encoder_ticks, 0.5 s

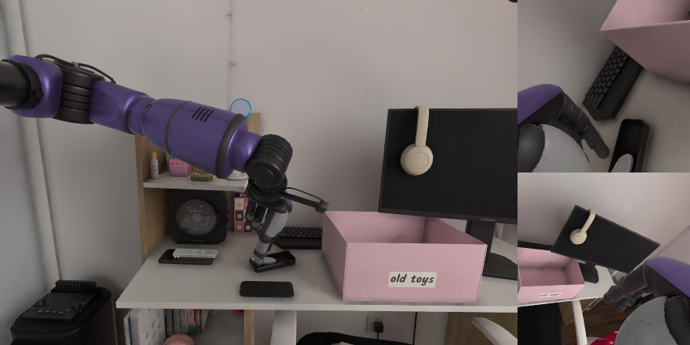R joints 129 21 -78 106 -90 101 -95, 607 -22 1309, 0 0 -100, 100 0 0, 168, tips 26 -19 216, 37 182 218, 7 183 219, -22 184 213, -49 181 180. L joints 99 44 -110 101 50 -85 87, 827 455 798, -11 25 -96, -89 -46 -2, 29, tips 26 -43 217, 27 -122 219, 11 -76 129, -17 -70 115, -38 -69 102. Torso joints 383. Camera 325 -32 1164, 69 70 -18, 72 -70 1
3520,2281,1162,3257,1026,3202,971,168,26,-19,216,37,182,218,7,183,219,-22,184,213,-49,181,180,3175,2552,800,3196,2613,1079,3035,29,26,-43,217,27,-122,219,11,-76,129,-17,-70,115,-38,-69,102,383

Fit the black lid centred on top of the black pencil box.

3519,2281,1161,3257,1026,3202,972,168,26,-18,216,37,182,218,7,183,219,-22,184,213,-49,181,180,3179,2531,830,3244,2636,1021,3148,29,26,-43,217,27,-121,219,11,-76,130,-17,-70,115,-37,-68,104,383
